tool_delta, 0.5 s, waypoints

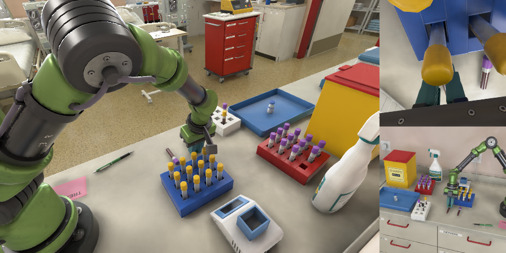R -7 454 467, -12 97 23, -86 1 -50, 15. Camera 477, -3 61 79, 100 5 0

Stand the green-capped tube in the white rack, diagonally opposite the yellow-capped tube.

R420444455514560473496
